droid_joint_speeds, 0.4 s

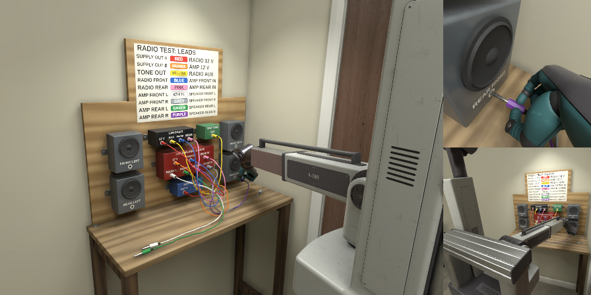R joints 9 83 217 -25 -51 83, 856 -162 908, 37 21 -91, 32 -94 -8, 0, tips 18 37 104, 19 58 103, 7 32 69, -8 28 63, -17 31 55. Torso joints 679. Base. Camera -273 644 1419, 83 -50 -24, -51 -86 2

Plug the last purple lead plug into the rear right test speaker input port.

[0.00, 0.00, 0.004, 0.00, 0.00, 0.00, 0.99, 0.000, 0.000, 0.000, 0.000, 0.000, 0.000, 0.000, 0.000, 0.000, 0.000, 0.000, 0.000, 0.000, 0.000, 0.000, 0.000, 0.000, 0.000, 0.000]
